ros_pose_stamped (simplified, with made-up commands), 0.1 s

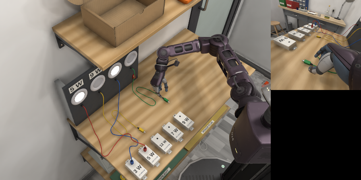R 370 -335 42, -35 32 -88, 68 73 0, 22, tips 12 15 104, 13 63 105, 5 36 62, -8 34 55, -18 33 50. Base. Camera 531 448 1132, -2 -59 -81, -100 2 1
pose: {position: {x: 0.3701, y: -0.3352, z: 0.0423}, orientation: {x: -0.356, y: -0.902, z: -0.088, w: 0.228}}
gripper: {position: 0.0219}
thumb: {thumb_x: 0.0123, thumb_y: 0.0151, thumb_z: 0.1044}
index: {index_x: 0.0131, index_y: 0.0630, index_z: 0.1051}
middle: {middle_x: 0.0055, middle_y: 0.0362, middle_z: 0.0619}
ring: {ring_x: -0.0080, ring_y: 0.0341, ring_z: 0.0551}
little: {little_x: -0.0180, little_y: 0.0329, little_z: 0.0499}
base: {forward: 0.0000, left: 0.0000, turn_left: 0.000}

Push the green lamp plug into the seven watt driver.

pose: {position: {x: 0.3715, y: -0.3349, z: 0.0422}, orientation: {x: -0.355, y: -0.903, z: -0.088, w: 0.226}}
gripper: {position: 0.0218}
thumb: {thumb_x: 0.0125, thumb_y: 0.0153, thumb_z: 0.1044}
middle: {middle_x: 0.0055, middle_y: 0.0367, middle_z: 0.0612}
ring: {ring_x: -0.0080, ring_y: 0.0344, ring_z: 0.0552}
little: {little_x: -0.0179, little_y: 0.0330, little_z: 0.0500}
base: {forward: 0.0001, left: 0.0000, turn_left: 0.000}
